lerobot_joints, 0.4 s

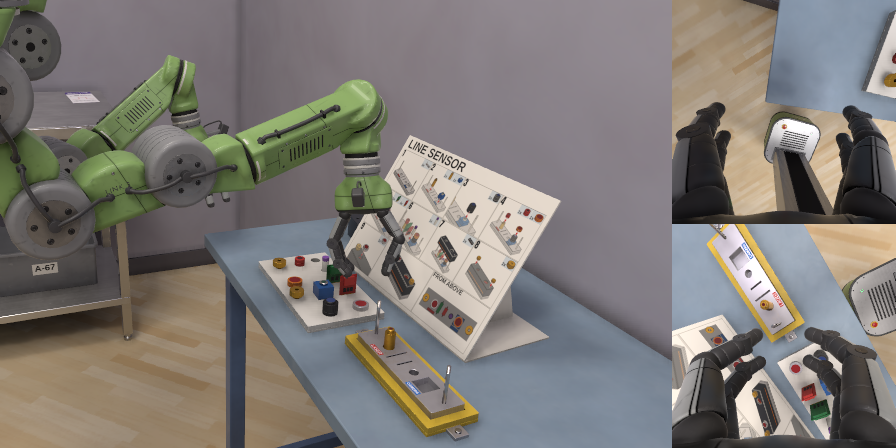R joints -14 22 70 16 111 139 -19, 608 -136 137, 4 -26 -96, -90 40 -15, 46, tips 19 -31 146, 18 31 147, -18 31 147, -18 -31 146. L joints 31 -38 85 76 125 156 -165, 406 338 106, 19 -10 -98, 28 -95 15, 126, tips 18 74 147, 18 -74 147, -18 -74 147, -18 74 147. Torso joints 733. Base. Camera 231 -1022 598, 31 87 -38, 95 -31 6
{"right_j1.pos": -13.7, "right_j2.pos": 21.5, "right_j3.pos": 70.2, "right_j4.pos": 15.9, "right_j5.pos": 111.2, "right_j6.pos": 138.5, "right_j7.pos": -19.1, "right_grip.pos": 36, "right_thumb_x.pos": 18.6, "right_thumb_y.pos": -30.7, "right_thumb_z.pos": 146.5, "right_index_x.pos": 18.4, "right_index_y.pos": 31.0, "right_index_z.pos": 146.6, "right_middle_x.pos": -18.4, "right_middle_y.pos": 30.7, "right_middle_z.pos": 146.8, "right_ring_x.pos": -18.4, "right_ring_y.pos": -30.8, "right_ring_z.pos": 146.4, "left_j1.pos": 30.8, "left_j2.pos": -37.5, "left_j3.pos": 84.6, "left_j4.pos": 75.9, "left_j5.pos": 124.9, "left_j6.pos": 155.9, "left_j7.pos": -164.6, "left_grip.pos": 100, "left_thumb_x.pos": 18.4, "left_thumb_y.pos": 74.0, "left_thumb_z.pos": 146.6, "left_index_x.pos": 18.4, "left_index_y.pos": -74.1, "left_index_z.pos": 146.5, "left_middle_x.pos": -18.4, "left_middle_y.pos": -74.1, "left_middle_z.pos": 146.5, "left_ring_x.pos": -18.4, "left_ring_y.pos": 74.1, "left_ring_z.pos": 146.5, "t1.pos": 732.6, "forward.pos": 0.0, "left.pos": 0.0, "turn_left.pos": 0.0}

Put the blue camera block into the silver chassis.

{"right_j1.pos": -15.6, "right_j2.pos": 28.0, "right_j3.pos": 64.1, "right_j4.pos": 13.3, "right_j5.pos": 111.2, "right_j6.pos": 145.5, "right_j7.pos": -57.9, "right_grip.pos": 36, "right_thumb_x.pos": 18.6, "right_thumb_y.pos": -30.8, "right_thumb_z.pos": 146.5, "right_index_x.pos": 18.4, "right_index_y.pos": 31.1, "right_index_z.pos": 146.5, "right_middle_x.pos": -18.4, "right_middle_y.pos": 30.7, "right_middle_z.pos": 146.8, "right_ring_x.pos": -18.4, "right_ring_y.pos": -30.9, "right_ring_z.pos": 146.3, "left_j1.pos": 30.8, "left_j2.pos": -37.6, "left_j3.pos": 84.8, "left_j4.pos": 75.7, "left_j5.pos": 124.8, "left_j6.pos": 156.0, "left_j7.pos": -164.7, "left_grip.pos": 100, "left_thumb_x.pos": 18.4, "left_thumb_y.pos": 74.0, "left_thumb_z.pos": 146.6, "left_index_x.pos": 18.4, "left_index_y.pos": -74.1, "left_index_z.pos": 146.5, "left_middle_x.pos": -18.4, "left_middle_y.pos": -74.1, "left_middle_z.pos": 146.5, "left_ring_x.pos": -18.4, "left_ring_y.pos": 74.1, "left_ring_z.pos": 146.5, "t1.pos": 732.0, "forward.pos": 0.1, "left.pos": 0.1, "turn_left.pos": 0.0}
